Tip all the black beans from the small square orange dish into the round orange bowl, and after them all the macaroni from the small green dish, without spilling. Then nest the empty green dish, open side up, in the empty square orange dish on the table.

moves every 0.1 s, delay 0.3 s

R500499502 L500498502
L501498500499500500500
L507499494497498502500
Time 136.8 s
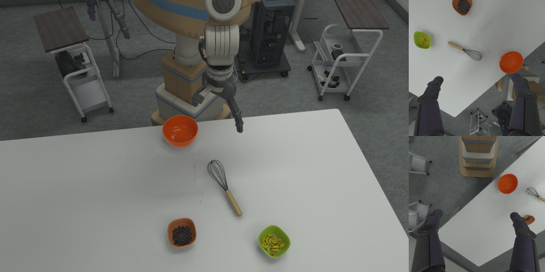C555 R431623437500600500580500440126t500426646i500574647e417545496 L510650374500600500421500561126t500575646i500426647e554561400

L516499485494496505500
L525501477490493508500e535510508
L530506474487491511500e543516512
L529512475487491513500e547527513
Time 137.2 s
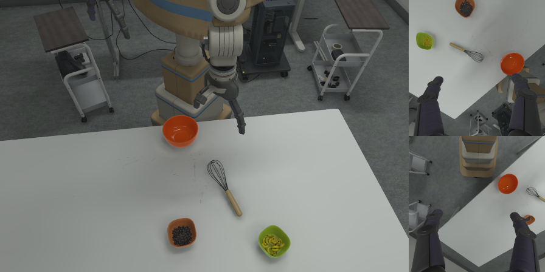C555 R431623437500600500580500440126t500426646i500574647e417545496 L513650370496600496419500558126t500575646i500426647e560562401

L523518479487491514500e547539513
L510524485487492514500e539547511
L495528492488494514500e530553508
L481526498490496514500e520554505
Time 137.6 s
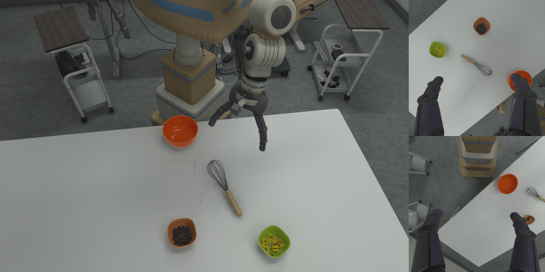C555 R431623437500600500580500440126t500426646i500574647e417545496 L525655358480595476412493547126t500575646i500426647e580574407

L472521502492498513500e510550501
L470515504494499510500
L475508505496500507500
L486504504
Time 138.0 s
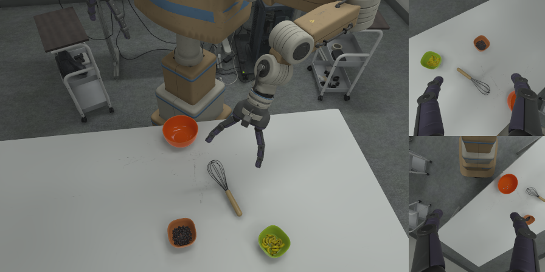C555 R431623437500600500580500440126t500426646i500574647e417545496 L516668356461583460412480544126t500575646i500426647e590596410

L495500502499500501500
hold
L501498502
hold
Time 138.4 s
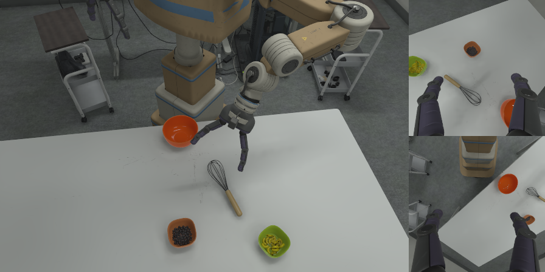C555 R431623437500600500580500440126t500426646i500574647e417545496 L510670356458580458413477544126t500575646i500426647e589605409

hold
hold
L500497503
L500496503
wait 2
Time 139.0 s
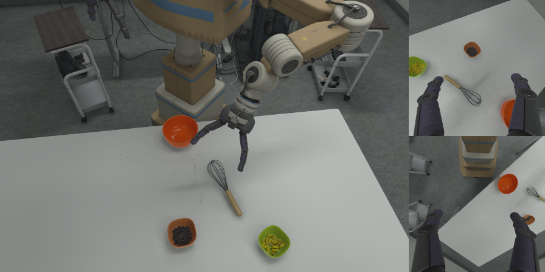C555 R431623437500600500580500440126t500426646i500574647e417545496 L511669356458580458413477544126t500575646i500426647e589604409

hold
L500499501
L500502496500497502500
L500508488499492503500
L500518478499487505500e493526497
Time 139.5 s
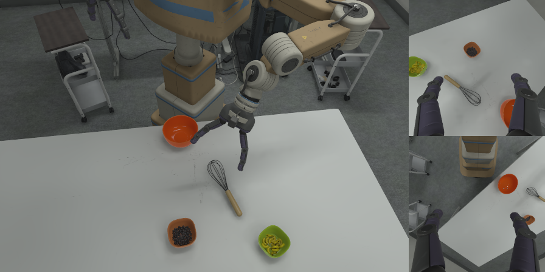C555 R431623437500600500580500440126t500426646i500574647e417545496 L510669356458580458413477544126t500575646i500426647e589604409

L498528472499482505500e488535495
L495537470499479504500e478542492
L490546472500478502500e468546490
L483553477500478498500e457546488
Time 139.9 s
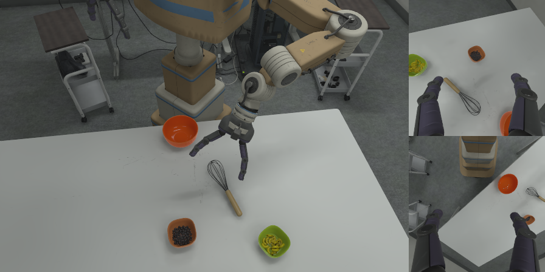C555 R431623437500600500580500440126t500426646i500574647e417545496 L510677347461578450408472528126t500575646i500426647e586614408

L476551485499480494500e448541487
L469545491497483491500e440535488
L465533496494486488500e436526489
L463519498492489486500e434516491
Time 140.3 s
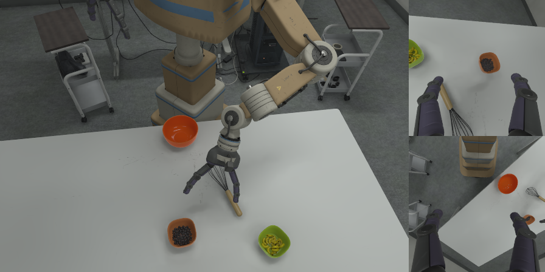C555 R431623437500600500580500440126t500426646i500574647e417545496 L504700336480579442404474497126t500575646i500426647e568633403

L465504498490492486500e439508494
L470493497489494487500e447501496
L477488497490496490500e457498498
L484487498492497493500
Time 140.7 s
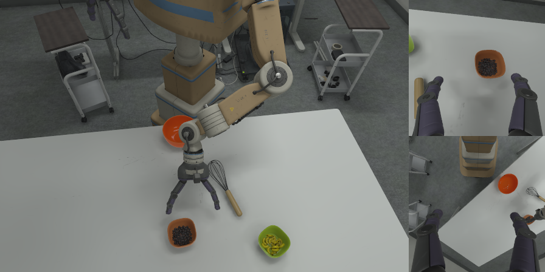C555 R431623437500600500580500440126t500426646i500574647e417545496 L490710333505574433402491483126t500575646i500426647e542640399

L492492500
L497496501498500499500
hold
hold
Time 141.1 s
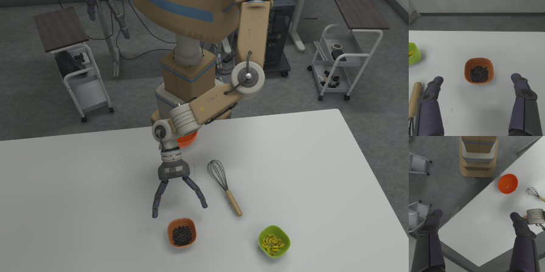C555 R431623437500600500580500440126t500426646i500574647e418545496 L482706331516565426402500479126t500575646i500426647e529640398

hold
L501504497t500491500i500510500
L502511492500499500500t500488500i500512500
L502517488t500489500i500511500
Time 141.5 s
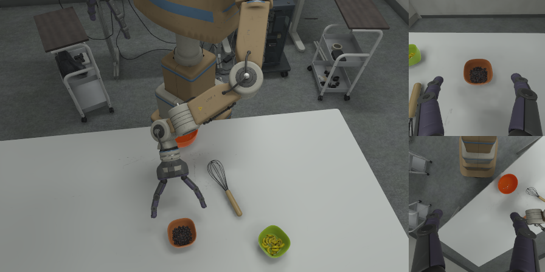C555 R431623437500600500580500440126t500426646i500574647e418545496 L482706331516564425402500479126t500575646i500426647e529640398

L503521486i500499500
L503521485t500499501i500505501
L503517486t500502500i500504500
L503513489t500499499i500503499
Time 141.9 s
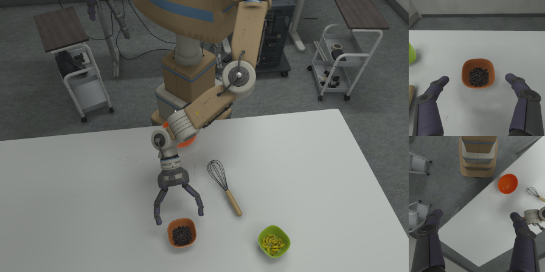C555 R431623437500600500580500440126t500426646i500574647e418545496 L484714326517564425402500478108t500562646i500437647e522640400

L502509493t500497499i500502499
L502504498t500498500i500502500
Lt500493501i500511501
Lt500499500i500503500
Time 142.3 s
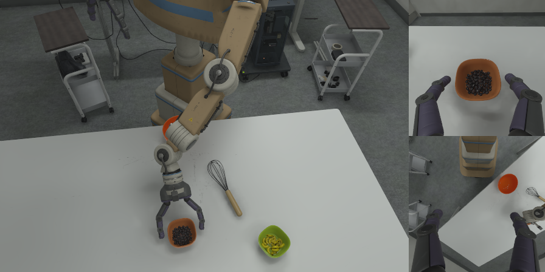C555 R431623437500600500580500440126t500426646i500574647e418545496 L485721320517564425402500478104t500561646i500441647e510642405

Lt500495501i500508501
Lt500493499i500507499
Lt500490499i500510499
Lt500491499i500509499
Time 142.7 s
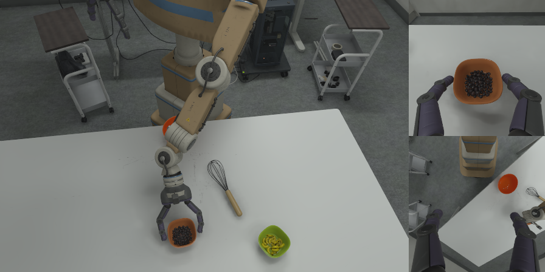C555 R431623437500600500580500440126t500426646i500574647e418545496 L485722319517564425402500478094t500557647i500447647e508642406

Lt500493500i500505500
L501496502t500502500i500506500
Lt500497501i500513500
Lt500493500i500519498
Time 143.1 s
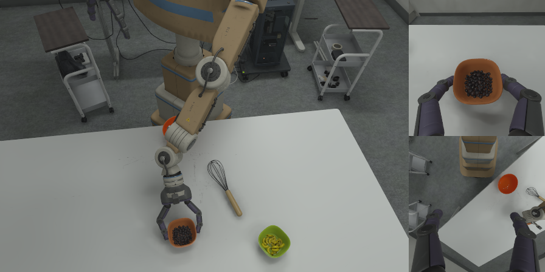C555 R431623437500600500580500440126t500426646i500574647e418545496 L485722320517564425402500478078t500549646i500454646e508642406

Lt500490500i500515498
Lt500485499i500518497
Li500518498
hold
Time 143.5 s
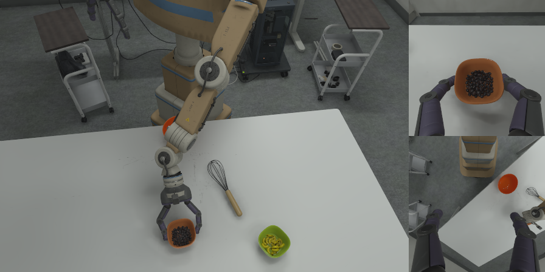C555 R431623437500600500580500440126t500426646i500574647e418545496 L485722319517564425402500478077t500551646i500457647e507642407

Lt500488500i500519498
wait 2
L500487505
L500478509
L503474517500505500500e544484474
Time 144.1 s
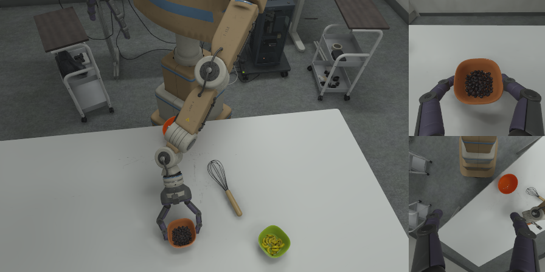C555 R431623437500600500580500440126t500426646i500574647e418545496 L485722319517564425402500478076t500549646i500456647e507642407

L503474524500510500500e545482478
L503476531500513500500
L502478537500516500500
L502479543500518500500
